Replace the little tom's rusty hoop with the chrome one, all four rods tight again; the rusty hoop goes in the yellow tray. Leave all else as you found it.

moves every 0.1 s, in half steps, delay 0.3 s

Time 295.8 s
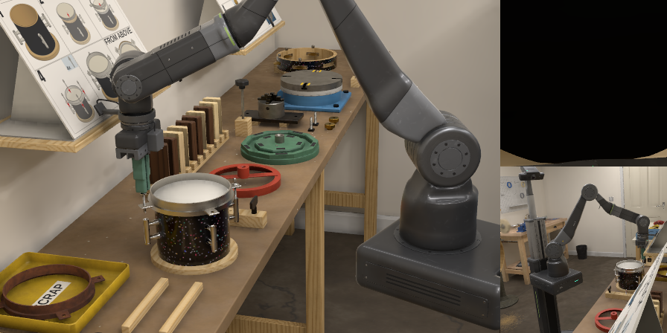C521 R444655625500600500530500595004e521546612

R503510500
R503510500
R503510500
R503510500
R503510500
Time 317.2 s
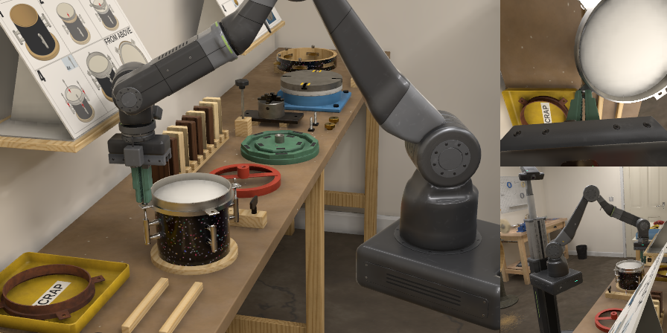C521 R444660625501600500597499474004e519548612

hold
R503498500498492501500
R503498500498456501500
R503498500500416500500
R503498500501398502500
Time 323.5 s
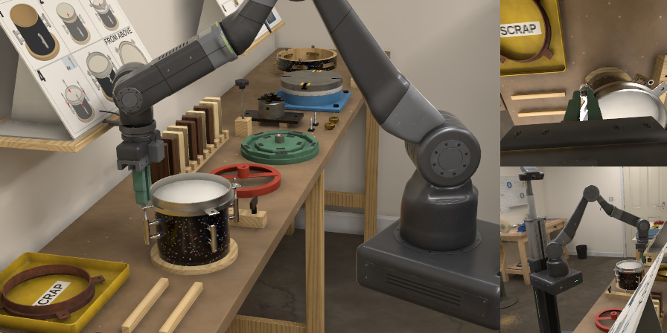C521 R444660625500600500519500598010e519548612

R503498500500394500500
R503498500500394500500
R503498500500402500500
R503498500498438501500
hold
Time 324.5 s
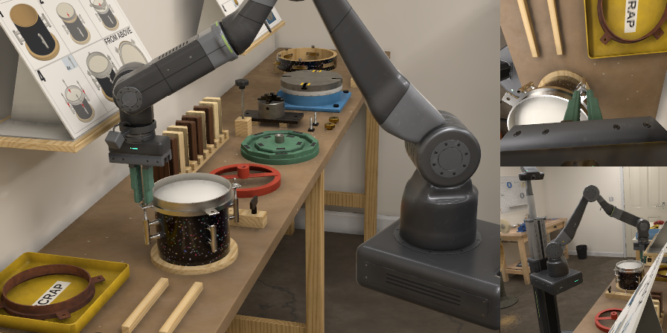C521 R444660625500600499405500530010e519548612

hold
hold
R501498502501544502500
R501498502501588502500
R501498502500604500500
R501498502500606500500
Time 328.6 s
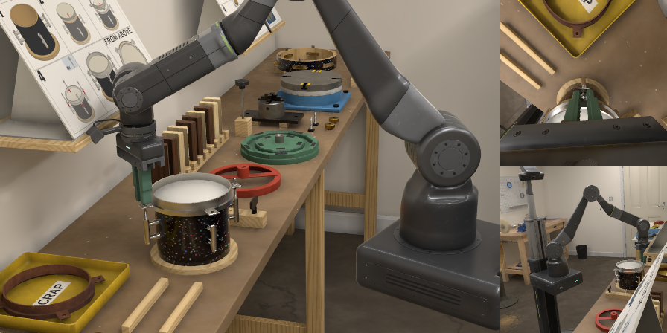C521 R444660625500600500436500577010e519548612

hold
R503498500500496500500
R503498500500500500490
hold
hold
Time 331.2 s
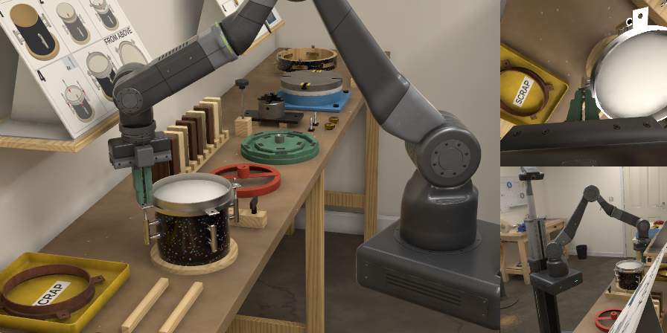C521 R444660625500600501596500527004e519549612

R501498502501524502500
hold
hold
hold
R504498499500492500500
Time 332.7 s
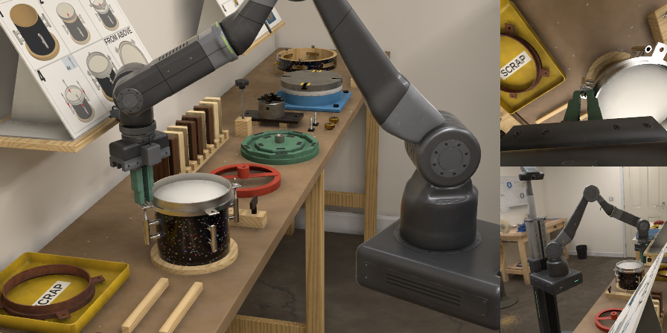C521 R444660625500600501562500578010e519548612

R503498500500394500500
R501498502500394500500
R501498502500394500500
R503500500500394500500
R504498499500394500500
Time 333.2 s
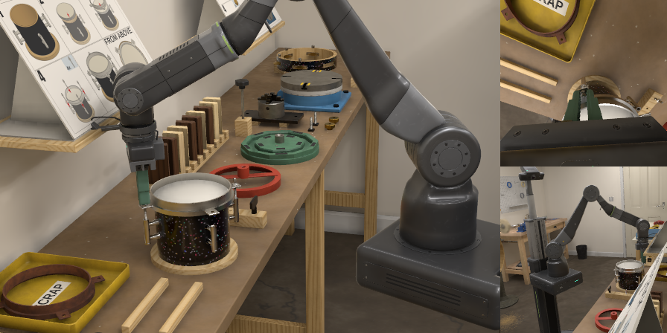C521 R444660625500600500470500595010e519548612

R503498500500402500500
R503498500500438500500
hold
hold
R503498500500500500490
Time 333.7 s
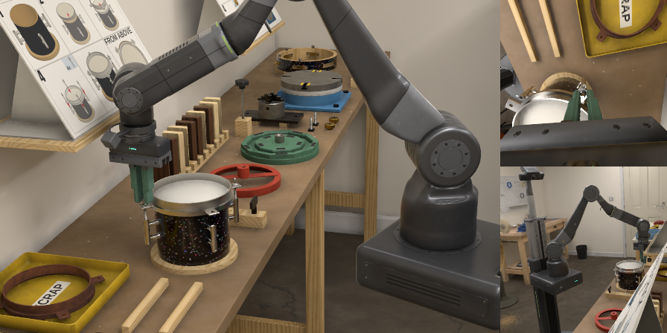C521 R444660625500600500406500534010e519548612

hold
hold
hold
hold
hold
hold
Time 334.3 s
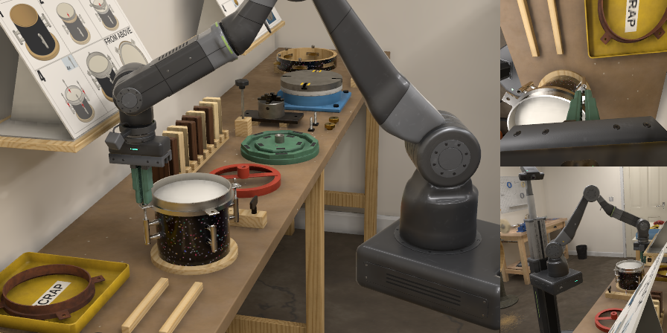C521 R444660625500600500404500530005e519549612

hold
R503498500500538500500
R501498502500578500500
R501498502500594500500
R501498502501594502500
R501498502501594502500
R501498502498586501500
R501498502498554501500
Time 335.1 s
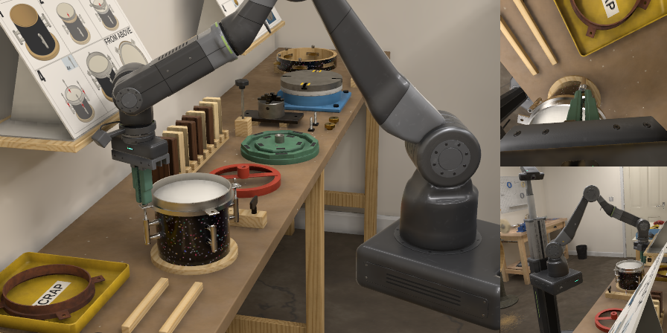C521 R444660625501600500427501569004e519549612

R501498502500520500500
hold
R501498502501500502500
hold
hold
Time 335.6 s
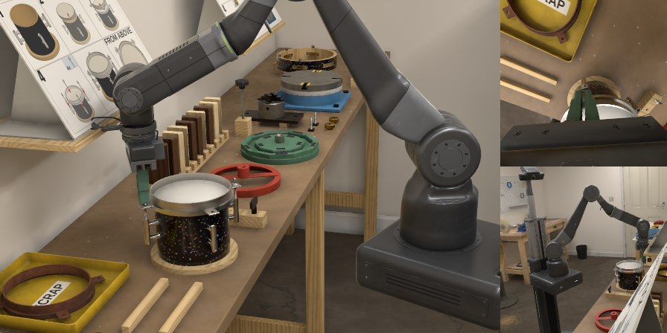C521 R444660625500600500478500598004e519549612

R501498502500498500510
R501498502500498500506
hold
hold
hold
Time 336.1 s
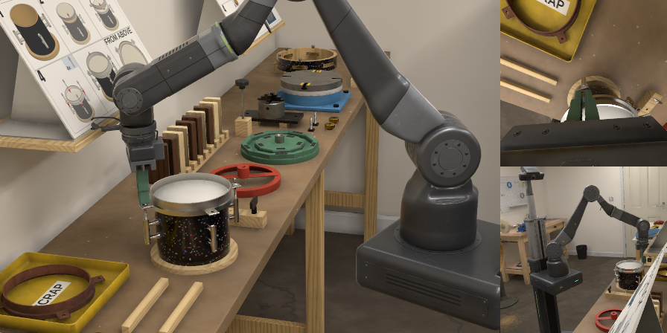C521 R444660625500600500478500598004e519548612

hold
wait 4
R504498499
hold
hold
hold
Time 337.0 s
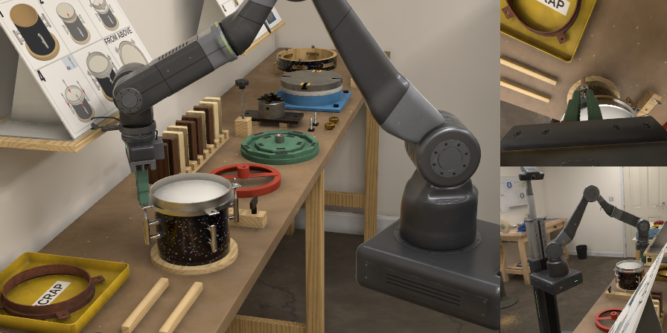C521 R444660625500600500478500597010e519549612

R503486500
R505472503500502500500
R515464521500508500500
R526466543500514500500
R540476566500518500500
R548490580500520500500
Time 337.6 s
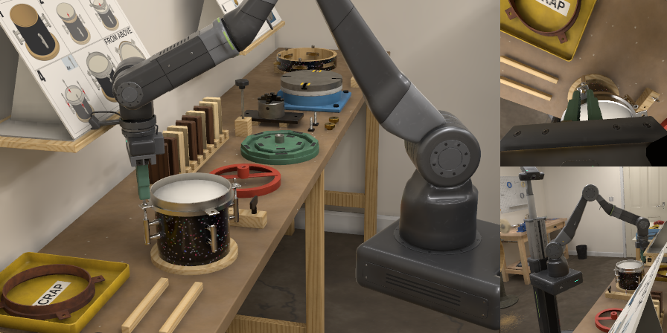C521 R444657625500600500479500598010e520547612

R553498586500520500500
R553500586500518500500
R551498585501518502500
R551498585501520502500
R551498585500520500500
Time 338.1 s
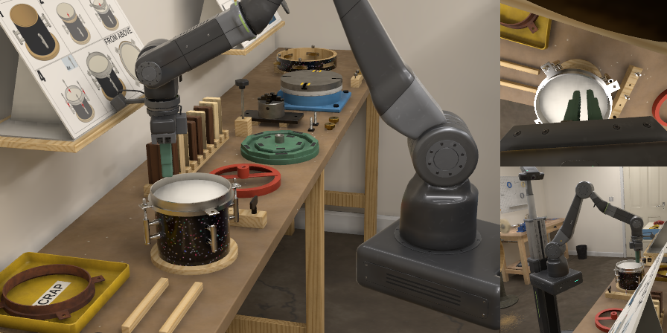C521 R456653645500600500496500600010e528542620

R551500585502518499500
R550508583502520499500
R546522576500520500500
R533548554500518500500
R518570527502516499500
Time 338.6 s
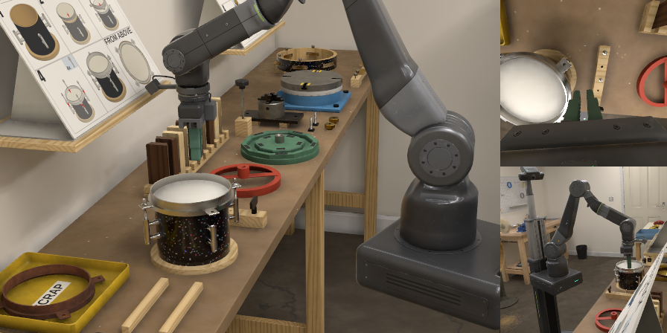C521 R469653667500600500513500599010e534540630

R506572508502514499500
R503564500501510502500
R502548499
R502532499500502500500
R502522499
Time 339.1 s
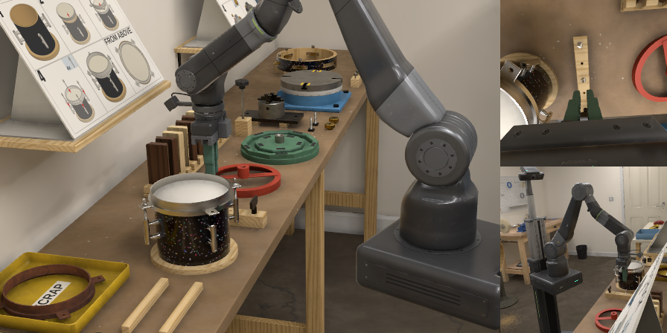C521 R475669677500600500528500596010e529544638

R502516499
R502508499
R503502500
hold
hold
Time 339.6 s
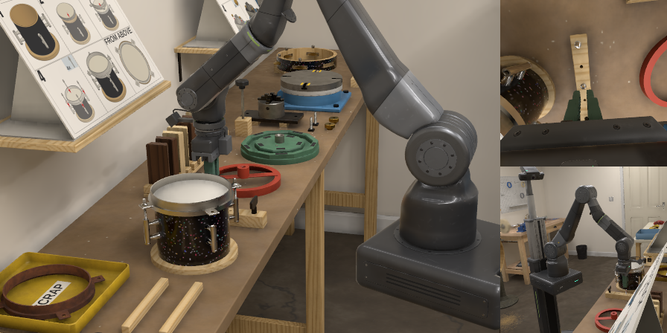C521 R475676677500600500530500595010e524548640

R500508500498500494500
R497516500498500488500
R497520500498500491500
R502514499
R503512500
R503512500
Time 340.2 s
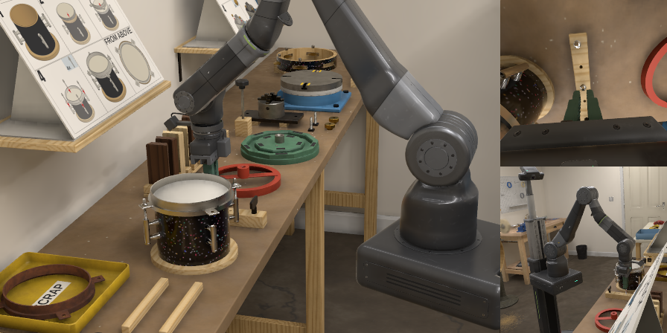C521 R474679677504600499530500595010e521551641

R502510499
R502506499
hold
hold
R503498500500500500490
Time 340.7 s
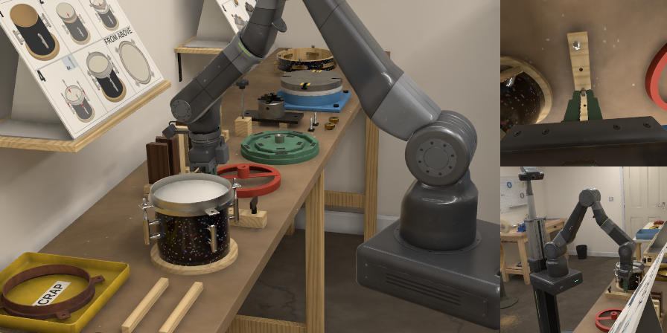C521 R474682677506600498530500595010e519553642

hold
hold
hold
hold
hold
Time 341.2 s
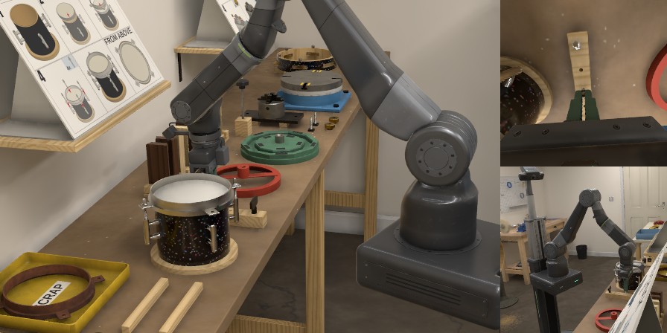C521 R474683677506600498530500595005e518553642

R502488499
R502476499
R502462499
R501452502
R501432502
R502414499501500502500
R502402499
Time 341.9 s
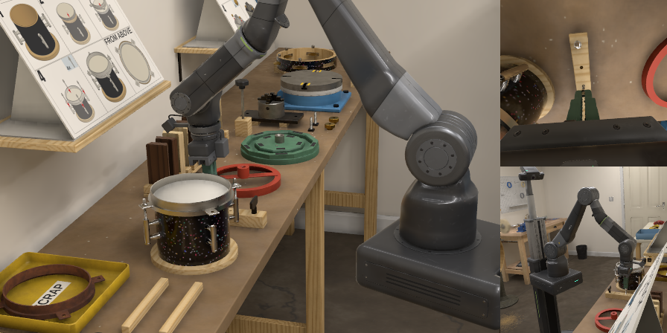C521 R474677677506600498530500595004e521551641

R503400497
R502402487500500503500
R502412469
R506440439
R507474413500500500500
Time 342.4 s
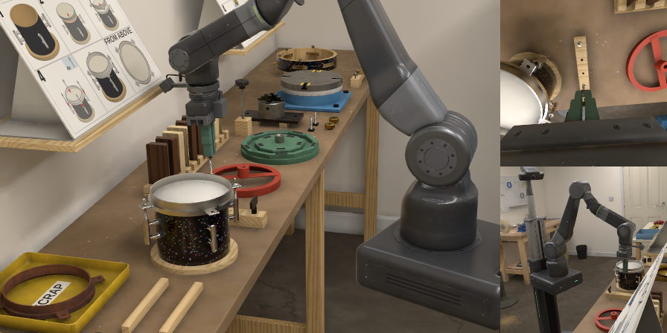C521 R474653677504600499530500595004e533542636

R508492398501500502500
R510496397500500503500
R511498399
R510500397500500503500
R510498397
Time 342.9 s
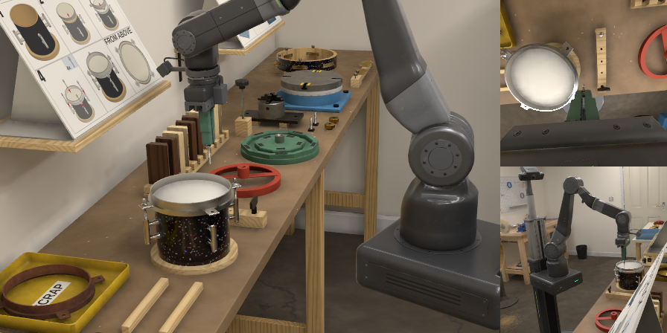C521 R475643657503600500530499595004e543534625

R511498399
R509498403498498501500
R507500410
R507506425498500501500
R506514445
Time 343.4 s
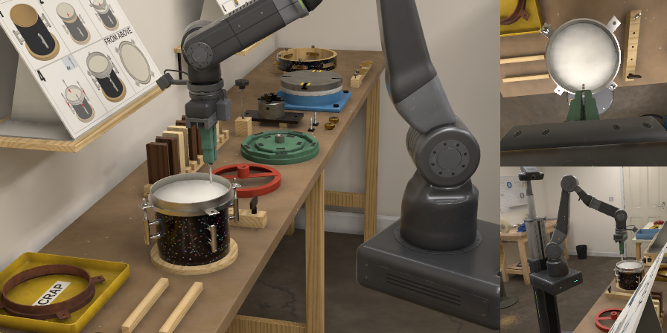C521 R477643629501600501530499595004e550531615

R504518471
R501518492
R501516502
R501512502
R501506502
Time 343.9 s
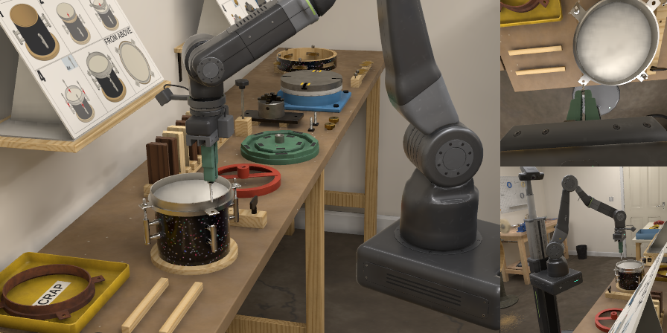C521 R478646614501600500530500596004e551531609

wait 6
R501500502
hold
hold
hold
R503500500
R503506500
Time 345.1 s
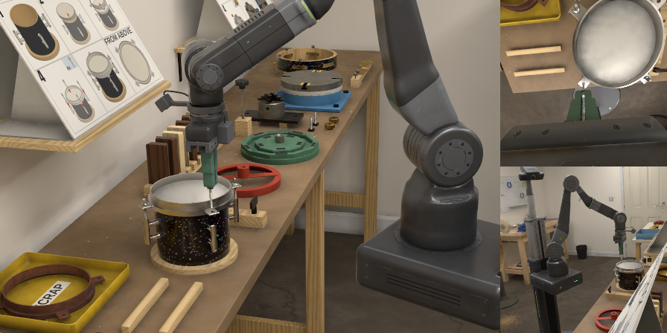C521 R477648614500600500530500596004e549532609

R504510502
R503510500
R503508500
R503510500
R504510502
R501510502
R501510502
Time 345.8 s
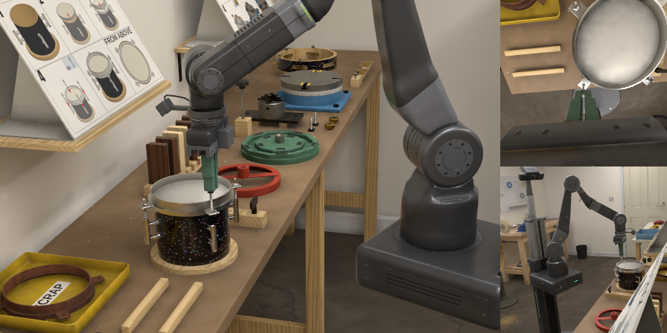C521 R478651614500600500530500596004e548532609

R501510502
R501510502
R501510502
R503510500
R503510500
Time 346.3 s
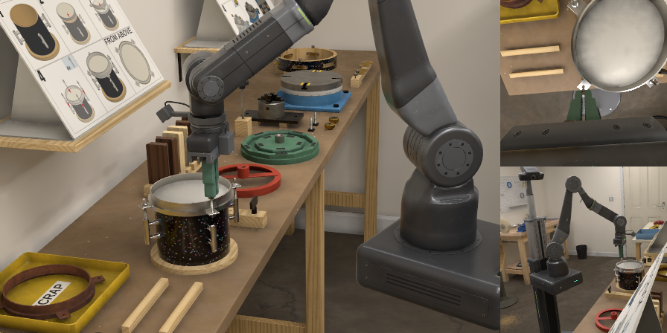C521 R478654614501600500529500596004e546533609

R503510500
R501510502
R501510502
R503510500
R503510500
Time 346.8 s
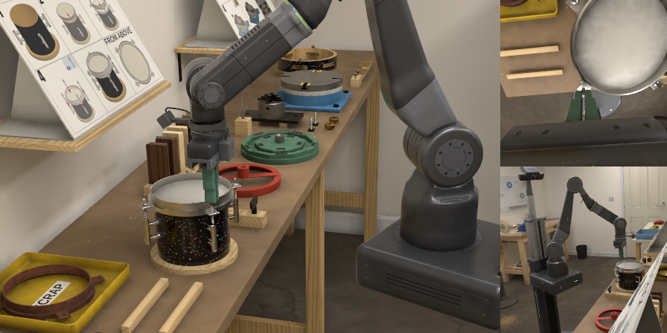C521 R478657614500600500529500596004e544534608

R503510500
R501508502
R501498502
hold
hold
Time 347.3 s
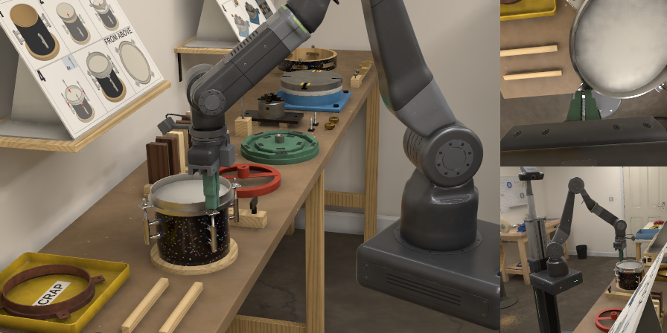C521 R478659614500600500529500596004e542535608

hold
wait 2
R501498502501542502500
R501498502501584502500
R501498502500600500500
R501498502500600500500
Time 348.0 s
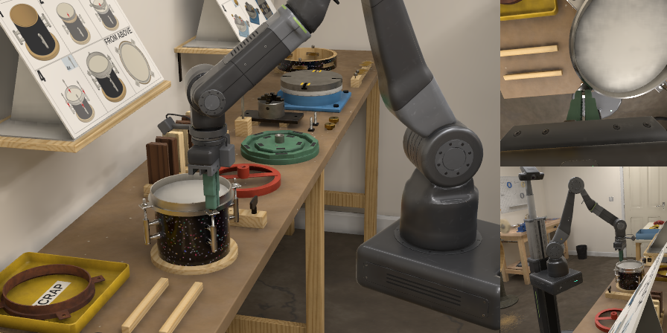C521 R478659614500600500533500595004e542535608

R503498503500600500500
R503498503501600502500
R503498503501602502500
R503498503500602500500
R503498503500600500500
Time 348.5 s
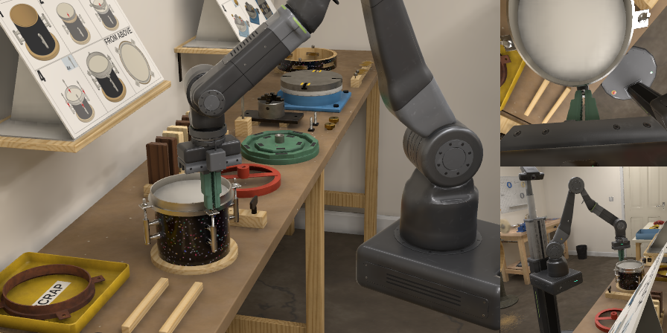C521 R478660614500600500595500531004e542535608

R503498503500594500510
R505498503500560500506
hold
hold
hold
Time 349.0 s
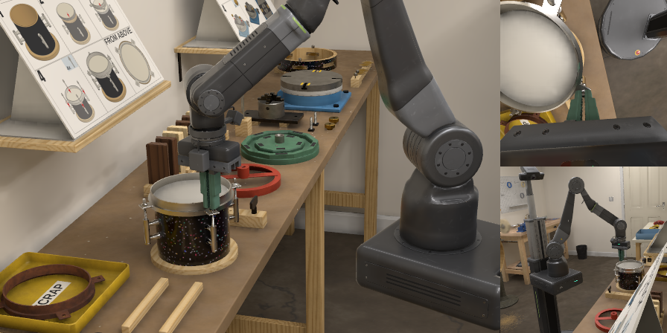C521 R477660614500600500584500446004e542535608

hold
R500500500500492500500
R500500500500456500500
R501500502500418500500
R503498500500398500500
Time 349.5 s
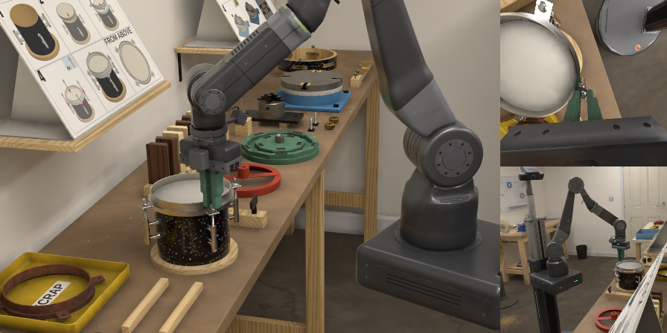C521 R478659615500600500583500444010e542534608

R503498500500394500500
R503498500500394500500
R501500502500396500500
R501500502500396500500
R501498502500394500500
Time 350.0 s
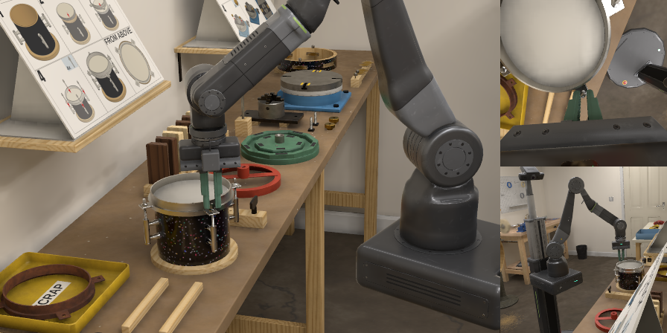C521 R478659614500600500598500520010e542535608

R503498500500394500500
R503498500500394500500
R503500500500394500500
R501500502500394500500
R501498502500394500500
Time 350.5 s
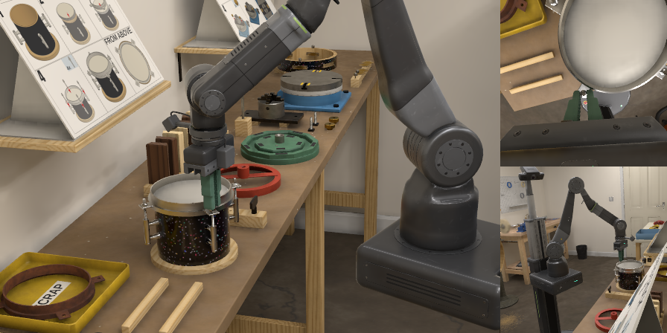C521 R478660614500600500538500592010e542535608

R501498502500394500500
R503498500500396500500
R503500500500396500500
R501500502500394500500
R501498502500394500500
